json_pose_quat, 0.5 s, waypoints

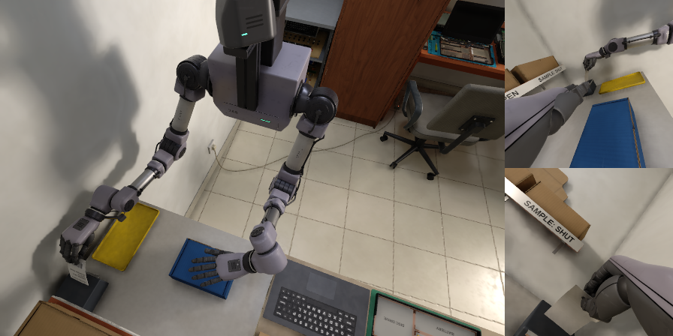R 695 -378 997, 73 -3 -68, 68 2 73, 0, tips 15 41 123, 21 53 125, 5 52 125, -11 49 121, -29 50 109. L 531 69 967, -1 -33 -95, -50 82 -28, 29, tips 56 -104 74, 30 -143 97, 5 -153 102, -20 -144 98, -44 -122 85. Base. Camera 713 234 1921, -51 -18 -84, -35 94 1
{"right": {"position": [0.695, -0.378, 0.997], "rotation": [0.295, 0.646, 0.651, 0.268], "gripper": 0.000, "thumb": [0.015, 0.041, 0.123], "index": [0.021, 0.053, 0.125], "middle": [0.005, 0.052, 0.125], "ring": [-0.011, 0.049, 0.121], "little": [-0.029, 0.050, 0.109]}, "left": {"position": [0.531, 0.069, 0.967], "rotation": [0.050, 0.253, -0.953, 0.158], "gripper": 0.029, "thumb": [0.056, -0.104, 0.074], "index": [0.030, -0.143, 0.097], "middle": [0.005, -0.153, 0.102], "ring": [-0.020, -0.144, 0.098], "little": [-0.044, -0.122, 0.085]}, "base": [0.000, 0.000, 0.000]}

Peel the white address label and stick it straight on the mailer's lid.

{"right": {"position": [0.683, -0.354, 0.997], "rotation": [0.283, 0.610, 0.681, 0.290], "thumb": [0.016, 0.047, 0.121], "index": [0.021, 0.048, 0.123], "middle": [0.005, 0.050, 0.124]}, "left": {"rotation": [0.049, 0.253, -0.953, 0.158], "gripper": 0.030, "thumb": [0.055, -0.104, 0.074], "index": [0.030, -0.144, 0.097], "ring": [-0.020, -0.145, 0.097], "little": [-0.045, -0.122, 0.086]}}
